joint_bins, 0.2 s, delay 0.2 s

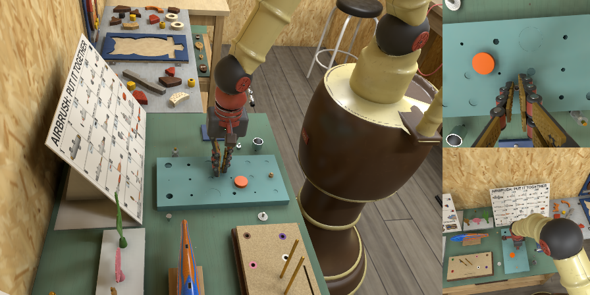R joints -24 23 25 102 0 29 113, 512 217 41, 0 0 -100, 100 3 0, 8. Torso joints 256. Base. Camera 634 854 713, -13 -72 -68, -99 9 10

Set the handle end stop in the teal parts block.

128 128 128 128 128 128 128 37 128 128 128 128
